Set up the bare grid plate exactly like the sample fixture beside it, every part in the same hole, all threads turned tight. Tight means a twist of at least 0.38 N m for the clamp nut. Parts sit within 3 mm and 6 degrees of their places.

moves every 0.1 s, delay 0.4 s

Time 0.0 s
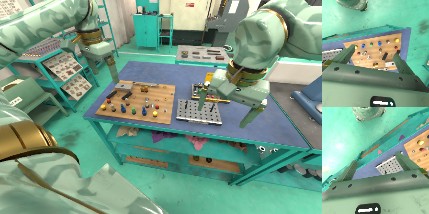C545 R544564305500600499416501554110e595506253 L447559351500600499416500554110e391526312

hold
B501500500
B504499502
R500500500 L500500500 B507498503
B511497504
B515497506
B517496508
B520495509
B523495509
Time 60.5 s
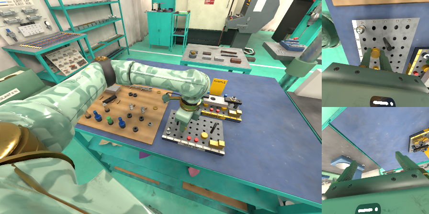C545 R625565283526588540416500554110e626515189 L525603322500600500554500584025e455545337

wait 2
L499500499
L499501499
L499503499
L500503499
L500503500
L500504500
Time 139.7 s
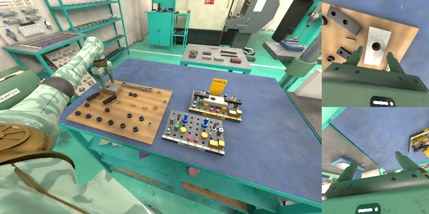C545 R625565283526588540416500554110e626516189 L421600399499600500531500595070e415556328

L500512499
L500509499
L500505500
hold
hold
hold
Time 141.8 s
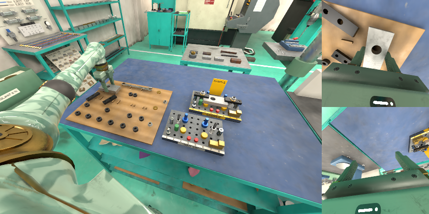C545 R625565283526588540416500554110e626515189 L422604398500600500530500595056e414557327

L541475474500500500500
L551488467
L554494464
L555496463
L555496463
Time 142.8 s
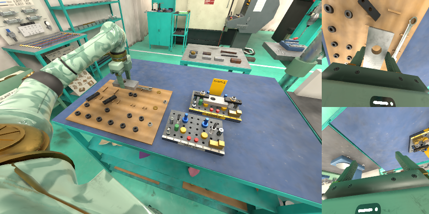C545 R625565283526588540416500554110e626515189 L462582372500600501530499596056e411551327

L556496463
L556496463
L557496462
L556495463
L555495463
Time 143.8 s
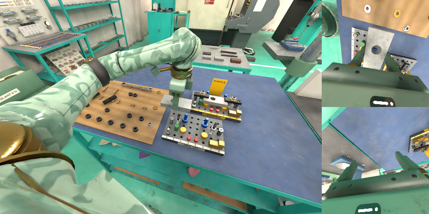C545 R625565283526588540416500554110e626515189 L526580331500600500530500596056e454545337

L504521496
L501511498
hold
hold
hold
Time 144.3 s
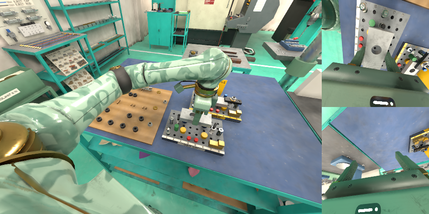C545 R625565283526588540416500554110e626515189 L536590325500600500530500596056e467552334

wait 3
L500500499
L501501497
L501503497
L500506499
L500509500
L499512500e499515496
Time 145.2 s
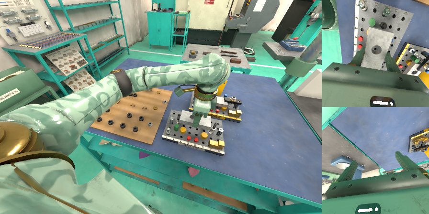C545 R625565283526588540416500554110e626516189 L536592324500600500530500596056e467553334

L499512499e499515496
L499510500e498510498
L499506501e498506499
L499504502e498504499
L499503501e498503499
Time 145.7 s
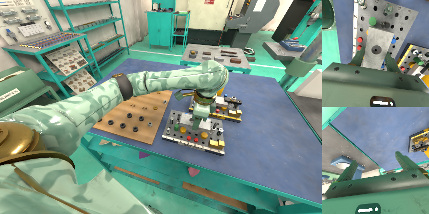C545 R625565283526588540416500554110e626516189 L536597324500600500530500596056e467559332

L499502500e498502499
L499502500e499502500
Le499501500
L500500500
hold
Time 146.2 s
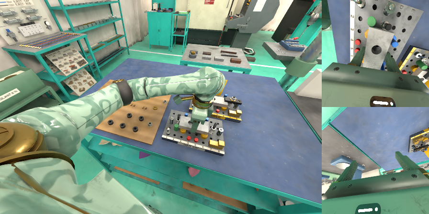C545 R625565283526588540416500554110e626516189 L536601324500600500530500595056e466562332

hold
hold
L499500500500500500510
hold
hold
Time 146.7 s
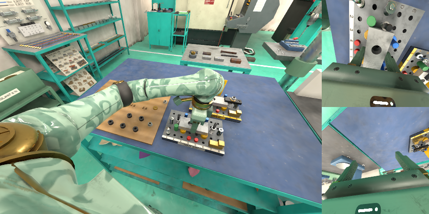C545 R625565283526588540416500554110e626516189 L536602325500600500530500595056e466562332

hold
L500494500
L500483500
L493475502500498500500
L483472506499495500500
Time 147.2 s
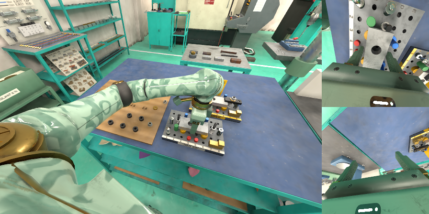C545 R625565283526588540416500554110e626516189 L536602325500600500530500595066e466562332

L469478512498491499500
L454490519497488499500
L445498522497486500500e443499502
L442501523497485500500e441501497
L442501523497485499500e441499492
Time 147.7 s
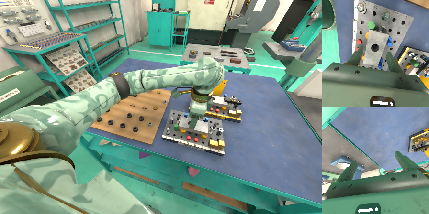C545 R625565283526588540416500554110e626516189 L531591327501600500524500597066e458553336

L443501523497485499500e443497488
L442501524497485499500e446494484
L443501524498485499500e448493480
L443501523498485499500
L443501523498485499500
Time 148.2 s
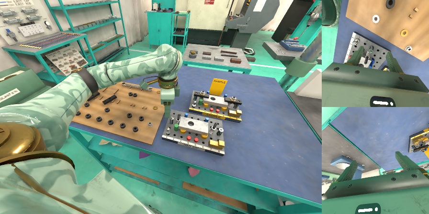C545 R625565283526588540416500554110e626516189 L501590339504600495497505600066e426552333

L444501524498485499500
L444501524498486499500
L443500523498486498500
L444500523498485498500
L444501524499485498500
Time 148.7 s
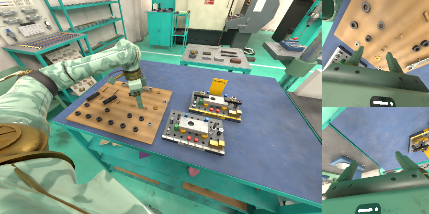C545 R625565283526588540416500554110e626516189 L470591352508599492469510595066e401546321

L445501524499485498500
L453507520499486498500
L466518514500488499500
L480524508500492500500
L492522504500495500500
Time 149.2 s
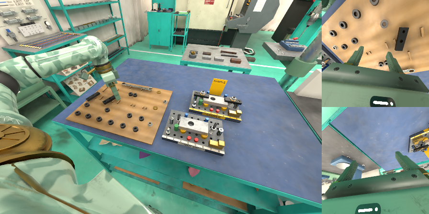C545 R625565283526588540416500554110e626516189 L439591366515599492445515582066e389538310

L499515501500497500500
L500506499
hold
hold
L500500500500500500474
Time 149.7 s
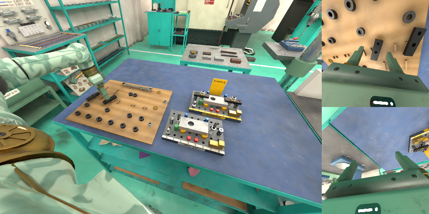C545 R625565283526588540416500554110e626515189 L425601372518598493432517572066e388538309

hold
hold
hold
hold
hold
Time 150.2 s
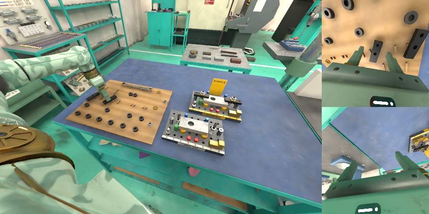C545 R625565283526588540416500554110e626515189 L425602372518598493432517571040e388538309

L500506499502501502500
L501513499504502504500
L500514499
L500510499
L500505499
hold
L500500500
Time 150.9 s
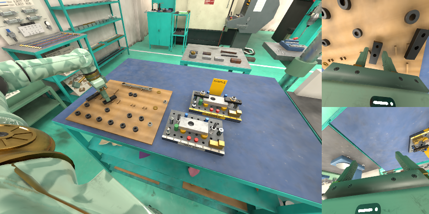C545 R625565283526588540416500554110e626515189 L426606371514599496433512573040e388538309

hold
L500500500500500500460
hold
hold
hold
hold
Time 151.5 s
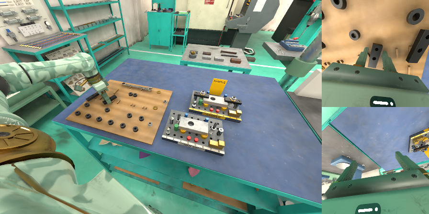C545 R625565283526588540416500554110e626515189 L426608371514599496433512573040e388539309

hold
L500488499500505500500
L502476498501512501500
L506465496501523501500
L512459493501532501500
L523462490501536501500
L532469486500537501500
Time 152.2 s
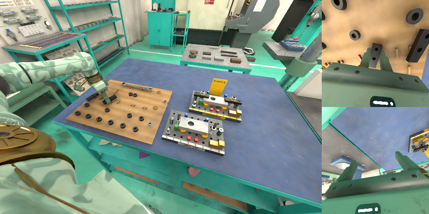C545 R625565283526588540416500554110e626515189 L426605371514599496437512577026e388538309

L539479484500538501500
L543488483501538500500
L545495482501538500500
L545498481501538500500
L545499481502538500500
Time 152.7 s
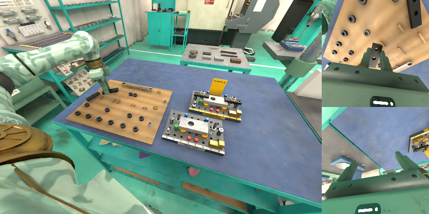C545 R625565283526588540416500554110e626515189 L437586366507599491494510599026e392540314

L545499482502538500500
L545498482501537499500
L545499482501537499500e531504518
L545499482501537499500e532499517
L545498482501537499500e534497516
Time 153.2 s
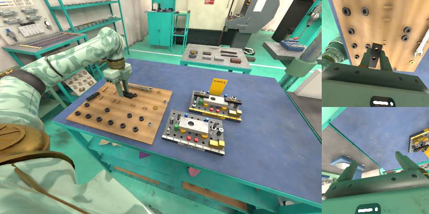C545 R625565283526588540416500554110e626515189 L462584356499600491562508578026e406548324

L546498482501538499500e536497515
L545499483501537498500e538498513
L545499482500537498500e539500510
L545499482500537498500e541499508
L545499482501537498500e542501505
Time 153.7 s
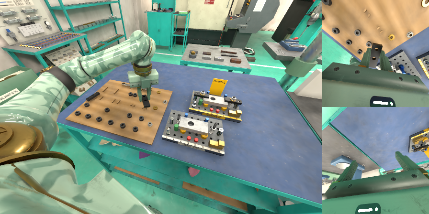C545 R625565283526588540416500554110e626516189 L487584346494600495598506517026e425548334

L546499482500537498500e543503502
L546498482500537498500e544502500
L545499482500537498500e543502497
L546500482500537498500e545506493
L546499482499537498500e545506490
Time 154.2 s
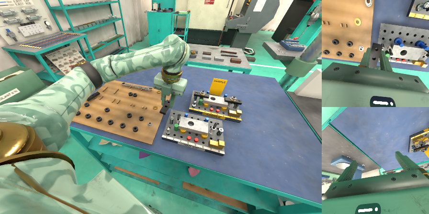C545 R625565283526588540416500554110e626515189 L513584336495600500585504447026e448548337

L545499481499537498500e543505488
L544500481499537498500e542504485
L543502482499535498500e540505482
L539504484499531499500e537509480
L529507488499523499500e527508484
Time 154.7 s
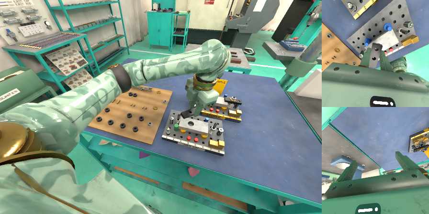C545 R625565283526588540416500554110e626516189 L538584327497600501528502404026e473549333

L517508493500513499500e514504491
L507504498500505499500e505502496
L501501500e500501499
hold
hold
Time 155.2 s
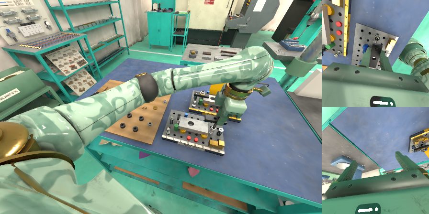C545 R625565283526588540416500554110e625515189 L558587318499600501472500404026e490552324

hold
L499499499500500500500
hold
hold
hold
hold
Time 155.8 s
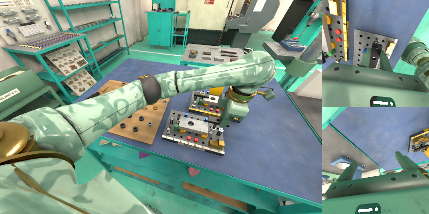C545 R625565283526588540416500554110e626515189 L559588318500600501470501405026e490552324

hold
L500499500
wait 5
L499501500
L499503501499500500500
L500504501
L500503500
L500502499
L499503499
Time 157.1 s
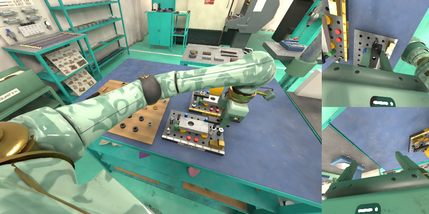C545 R625565283526588540416500554110e626515189 L559588318500600500470500405026e490553324

hold
hold
L500499500
hold
hold
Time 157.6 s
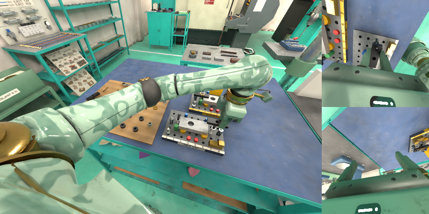C545 R625565283526588540416500554110e626515189 L559591318500600500470500405026e490555324

L499501500499500499500
L499504500497500498500
L499505500496500498500
L499506501496500498500
L499507501
L499507501
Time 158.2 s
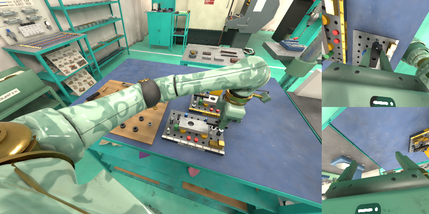C545 R625565283526588540416500554110e626515189 L559592319501600497470498405026e489556324

L499506500503500502500
L500506500506500503500
L500505500505500502500
L500504500502500501500
L499503500501500501500
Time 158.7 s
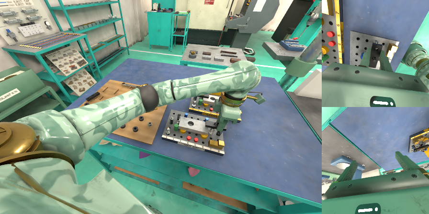C545 R625565283526588540416500554110e626515189 L559596318502600496470497405026e489560323

L499502500
hold
hold
L500501500500500500514
hold
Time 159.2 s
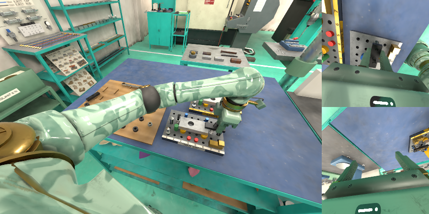C545 R625565283526588540416500554110e626516189 L560598319500600500470500405026e490560322

hold
hold
L499493499
L499483499
L492476502500495500500
L479474508501486500500
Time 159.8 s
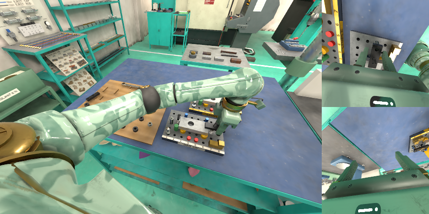C545 R625565283526588540416500554110e626515189 L560599319500600500470500405040e490561322

L466479514501476500500
L455488518501468501500
L449496520501463502500
L448499520501461502500
L448499520501461502500
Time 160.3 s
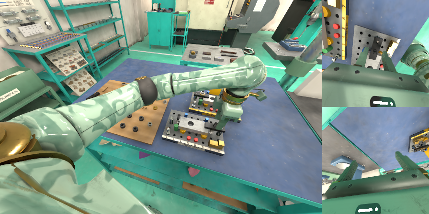C545 R625565283526588540416500554110e626516189 L553588321500600501484501401040e482551329

L447499520501461502500e450488508
L447500519500461502500
L447501519500461503500
L447500520500461503500
L447499519500461503500
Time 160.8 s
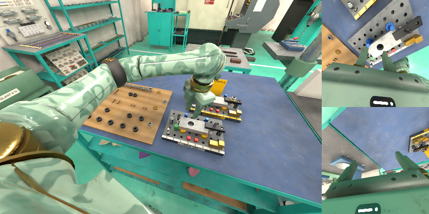C545 R625565283526588540416500554110e626516189 L526586332497600503552504415040e454543338

L447500519499461503500
L448500519499461503500
L448500519499461503500
L448500519499462502500
L448499519499462502500
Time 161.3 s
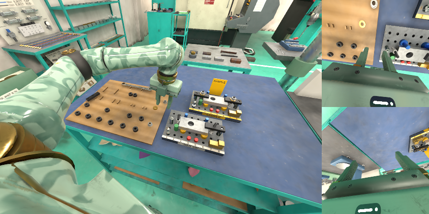C545 R625565283526588540416500554110e626516189 L495587344492600498598508479040e428537335

L449500518498462502500
L449500519498461502500
L449500518498462502500
L450499518498462501500
L451499519498462501500
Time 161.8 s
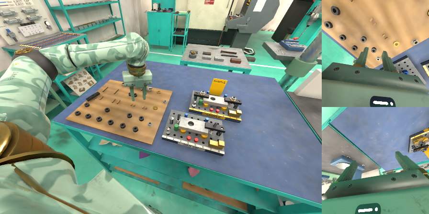C545 R625565283526588540416500554110e626516189 L469586353492599491589511544040e407535326

L451500519498462500500
L451500519498463500500
L451499519498462500500
L452500520498462500500
L452503520498462500500
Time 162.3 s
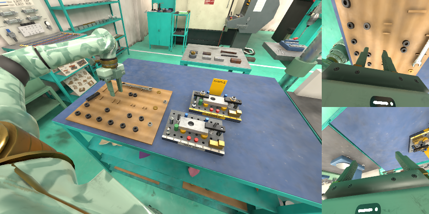C545 R625565283526588540416500554110e626516189 L439587365502598483529516594040e394535316

L452508520499463499500
L458517518500464499500
L467526515499466499500
L479528511500473499500
L490525506501483500500
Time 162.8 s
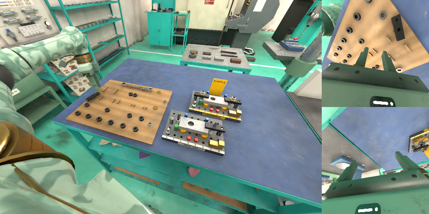C545 R625565283526588540416500554110e626516189 L415588375515598484465520591040e391536313

L497516502501492501500
L500506500
L501501500500500500500
hold
hold
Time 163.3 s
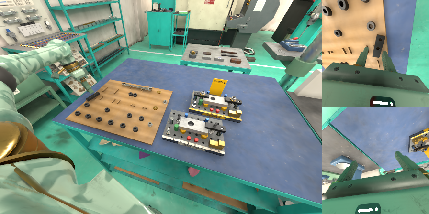C545 R625565283526588540416500554110e626516189 L401600381522597492426522563040e391538313

hold
hold
hold
L500507499503500503500
L500514499505501505500
L500514499
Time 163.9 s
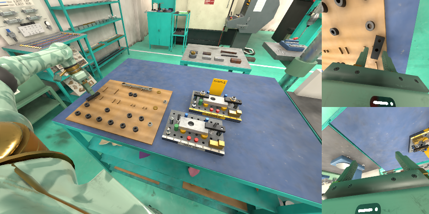C545 R625565283526588540416500554110e626516189 L401601381522597493425522563040e391538313

L500511499501500501500
L500506500
hold
hold
L500499499500500500460
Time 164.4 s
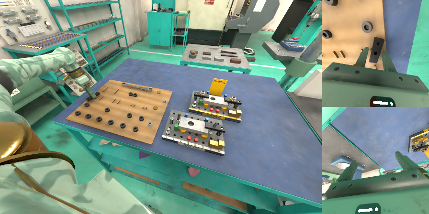C545 R625565283526588540416500554110e626516189 L402607381518598497425515564040e390538312

hold
hold
hold
hold
hold
L500489499500502500500
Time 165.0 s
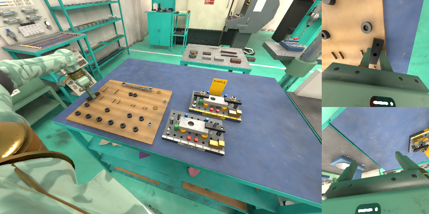C545 R625565283526588540416500554110e626516189 L402607380518598497425515564026e390538312

L502476499500504501500
L508463496500507501500
L516456492501511501500
L531459486501514502500
L545468480500515502500
L553482477500515502500
L558492475500516502500
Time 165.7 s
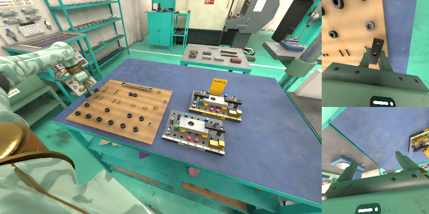C545 R625565283526588540416500554110e626515189 L405593379516599496432513572026e388536309

L559497475500516502500
L559499475501515501500
L560500474501515501500e514498517
L559499474501516501500e518496520
L559499474501516501500
